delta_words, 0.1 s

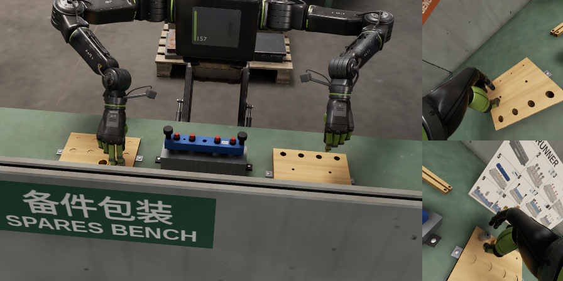R -230 995 1004, 0 100 0, -7 0 -100, 45, tips 15 17 125, 24 76 125, 6 77 126, -10 40 66, -22 39 59. L 378 938 1015, 0 100 0, 8 0 100, 11, tips 14 -28 124, 15 -65 125, 7 -44 74, -10 -40 66, -22 -39 59. Base. Camera 1869, 3 68 73, 100 -4 0

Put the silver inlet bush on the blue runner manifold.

R right 0 open 1t500500500i500500500m500500500r500500500l500500500 L left 1 down 3 tipaway 0t500500500i500500500m500500500r500500500l500500500 B500500500
